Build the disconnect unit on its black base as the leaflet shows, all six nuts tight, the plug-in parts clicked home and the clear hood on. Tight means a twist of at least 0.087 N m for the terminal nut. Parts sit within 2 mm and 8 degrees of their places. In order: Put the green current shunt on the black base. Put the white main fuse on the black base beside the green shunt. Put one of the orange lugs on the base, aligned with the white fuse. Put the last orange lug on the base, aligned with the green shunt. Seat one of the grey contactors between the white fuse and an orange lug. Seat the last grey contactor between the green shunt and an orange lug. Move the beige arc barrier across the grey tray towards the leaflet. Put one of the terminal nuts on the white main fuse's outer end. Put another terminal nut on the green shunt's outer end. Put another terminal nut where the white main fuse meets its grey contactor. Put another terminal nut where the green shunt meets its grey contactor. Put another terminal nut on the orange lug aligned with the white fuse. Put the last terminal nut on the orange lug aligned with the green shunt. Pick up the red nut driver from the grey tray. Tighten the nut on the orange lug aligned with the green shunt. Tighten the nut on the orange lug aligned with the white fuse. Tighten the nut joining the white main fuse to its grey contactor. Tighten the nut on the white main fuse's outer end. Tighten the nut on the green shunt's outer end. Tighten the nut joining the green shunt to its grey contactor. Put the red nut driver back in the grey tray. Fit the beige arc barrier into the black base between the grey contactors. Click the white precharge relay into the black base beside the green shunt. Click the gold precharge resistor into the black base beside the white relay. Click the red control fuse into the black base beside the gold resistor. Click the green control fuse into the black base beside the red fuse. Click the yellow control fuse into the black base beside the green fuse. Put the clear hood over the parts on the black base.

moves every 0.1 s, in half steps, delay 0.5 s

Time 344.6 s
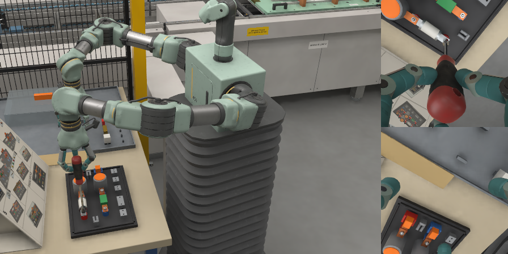C533 R397748632500600499597500526104t500440647i551530647m448530647e421682699 L417731542500600500596500473024t500521644i518493644m486487644e483668516

L506502498500658500500
L506502498500658500500
L506502498500658500500
L506502498500656500500
L506502498500656500500
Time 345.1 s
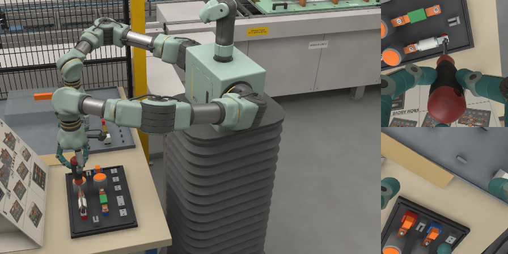C533 R397748632500600499597500526104t500440647i551530647m448530647e421682698 L417731541500600500531500405024t500521644i518493644m485487644e483666517

L506502498500656500500
L506500498500658500500
L504500499500658500500
L504500499500658500500
L504500499500656500500
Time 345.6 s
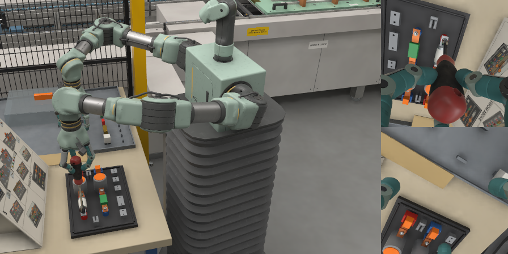C533 R397748632500600499597500526104t500440647i551530647m448530647e421682698 L417731541500600500433500426024t500521644i518493644m485487644e483665517

L504500499500656500500
L503500498500656500500
L503500498500656500500
L503500498500654500500i479510488m519517487
L504500499500654500500
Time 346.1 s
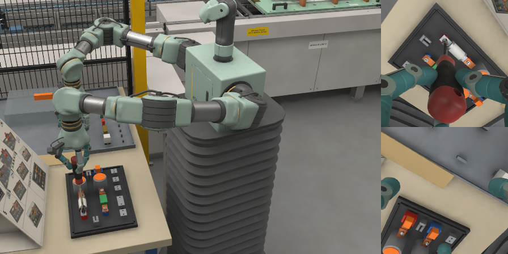C533 R397748632500600499597500526104t500440647i551530647m448530647e421682698 L417731541500600500403500523024t500521644i518493644m485487644e484664517

L504500499500654500500
L504500499500656500500
L503500498500656500500
L503500498500656500500
L503498498500624500500
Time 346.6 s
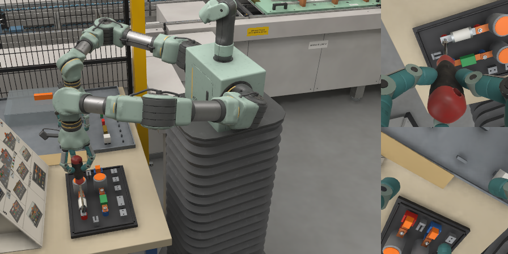C533 R397748632500600499597500526104t500440647i551530647m448530647e421682698 L417731541500600500471500596024t500521644i518493644m485487644e484663517

L504492499500566500500
L504490499500490500500
L504490499500418500500
L504492499500370500500m519518486
L504494499500346500500
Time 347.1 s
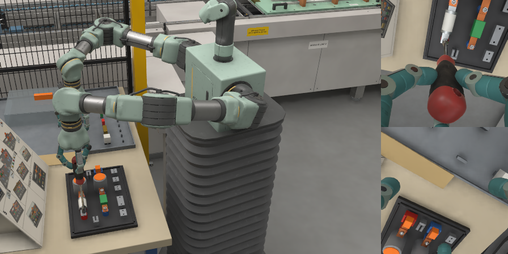C533 R397748632500600499597500526104t500440647i551530647m448530647e421682699 L417731541500600500561500579024t500521644i518493644m485487644e484662518

L504496499500338500500
L504496499500336500500
L504498499500336500500
L504498499500336500500
L504498499500336500500
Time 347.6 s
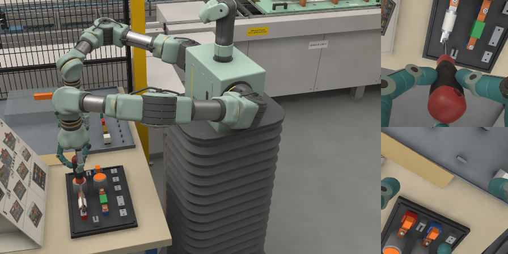C533 R397748632500600499597500526104t500440647i551530647m448530647e421682699 L417730541500600500530500595024t500522644i518493644m485487644e484662518

L504496499500336500500
L504496499498334501500
L504496499498334501500
L504496499500334500500
L503496498500336500500
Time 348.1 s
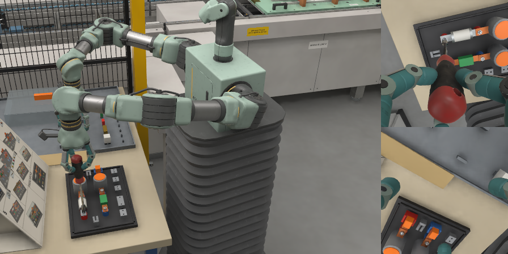C533 R397748632500600499597500526104t500440647i551530647m448530647e421682699 L417730541500600500428500570024t500522644i518493644m485487644e484663517

L503498498500336500500
L504498499500336500500
L503498501500334500500
L504496499500334500500
L504498499500334500500
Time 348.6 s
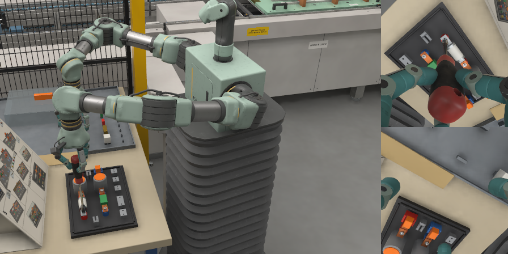C533 R397748632500600499597500526104t500440647i551530647m448530647e421682699 L417730541500600500403500477024t500522644i518493644m485487644e484663517

L504498499500336500500
L504498499500336500500
L504496499500336500500
L504496499500334500500
L503496501500334500500
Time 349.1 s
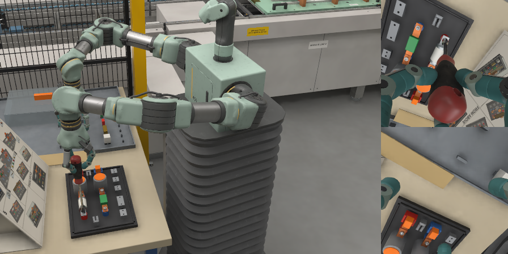C533 R397748632500600499597500526104t500440647i551530647m448530647e421682699 L417730541500600500489500401024t500522644i518493644m485487644e484665516

L503498501500362500500
L503498498500408500500
L504498499
hold
hold
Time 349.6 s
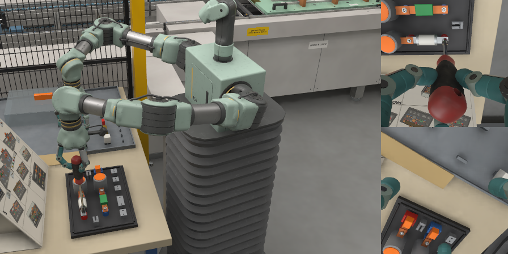C533 R397748632500600499597500526104t500440647i551530647m448530647e421682699 L417730541500600500584500446024t500522644i518493644m485487644e483667516

hold
L503498501
L501498502i480511488
L501504502
L503508501500508500500
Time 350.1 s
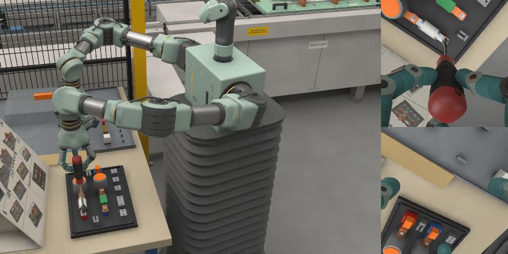C533 R397748632500600499597500526104t500440647i551530647m448530647e421682699 L417730541500600500599500484024t500522644i518493644m485487644e483667515

L503508501500546500500
L504504499500592500500
L504502499500630500500
L504498499501648502500
L504498499501654502500
L504496499501656502500
L503496498500656500500
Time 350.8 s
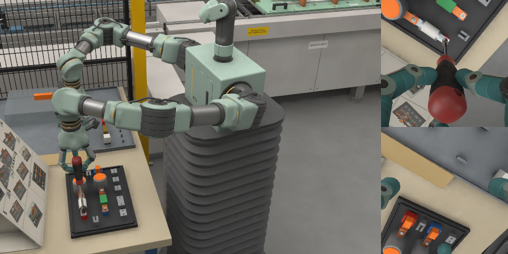C533 R397748632500600499597500526104t500440647i551530647m448530647e421682699 L417731542500600500596500473024t500522645i518494644m485487644e483668516

L504496499500656500500
L503498498498656501500
L504496499500656500500
L506496498500656500500
L506496498500656500500
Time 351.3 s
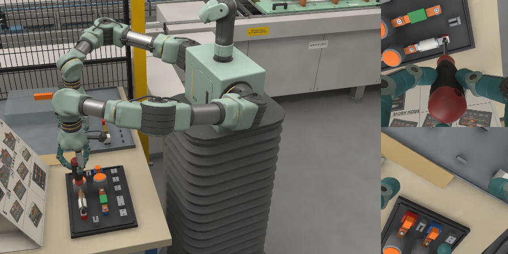C533 R397748632500600499597500526104t500440647i551530647m448530647e421682699 L417732541500600500531500405024t500522645i518494644m485487644e483666516

L506496498501656502500
L504496499501656502500
L504496499501656502500
L504496499500656500500
L504496499500656500500
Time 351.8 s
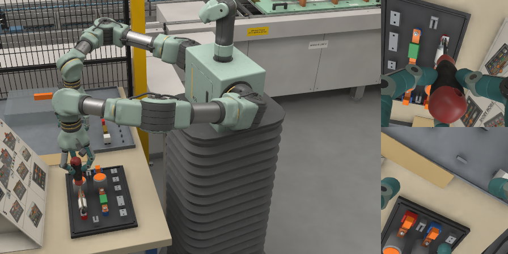C533 R397748632500600499597500526104t500440647i551530647m448530647e421682699 L417732541501600500432500426024t500522645i518494644m485487644e483665517

L504496499500656500500
L503496498500656500500t499481490i481511489m519518486
L504496499500656500500
L504496499500656500500
L504496499500656500500
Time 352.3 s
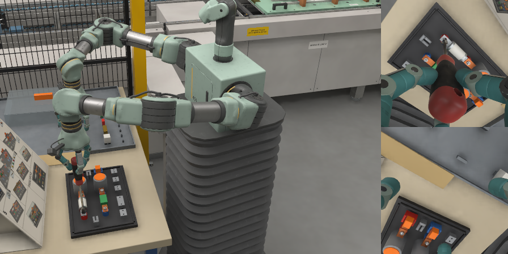C533 R397748632500600499597500526104t500440647i551530647m448530647e421682699 L417732541500600500403500523024t500522645i518494644m485487644e483664517

L504496499500656500500
L504496499500656500500
L504496499500656500500
L504496499500646500500
L504492499500594500500
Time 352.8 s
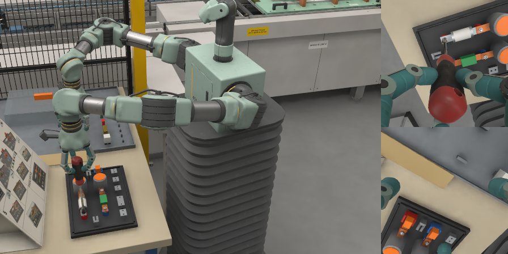C533 R397748632500600499597500526104t500440647i551530647m448530647e421682699 L417732541500600500472500596024t500522645i518494644m485488644e484663517

L504488499500530500500
L503486498500450500500
L503490501500392500500
L503494501500356500500
L503496501501342502500
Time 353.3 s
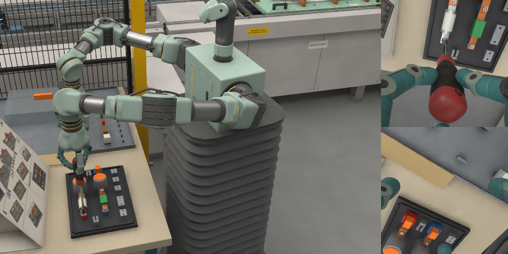C533 R397748632500600499597500526104t500440647i551530647m448530647e421682699 L417732541500600500568500573024t500522645i518494644m485488644e484662517

L503498498501338502500
L503498498501336502500
L506498498500336500500
L504496499500336500500
L504496499500336500500
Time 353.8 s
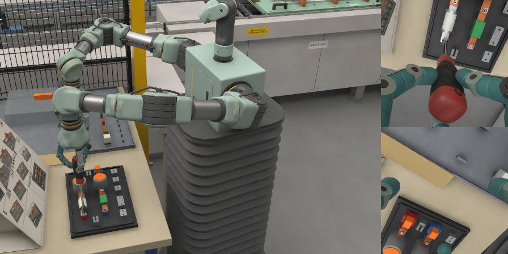C533 R397748632500600499597500526104t500440647i551530647m448530647e421682699 L417730541500600499531500595024t500522645i518494644m485488644e484662518

L504496499500334500500
L504498499500334500500
L504498499500334500500
L504498499500336500500t499480490i482510490
L504496499500336500500
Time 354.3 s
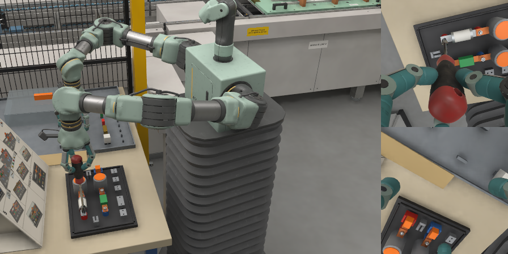C533 R397748632500600499597500526104t500440647i551530647m448530647e421682699 L417730541500600500437500578024t500522645i518494644m485488644e484663517

L504496499500336500500
L504496499500334500500
L504498499500334500500
L504498499500334500500
L503498501500336500500
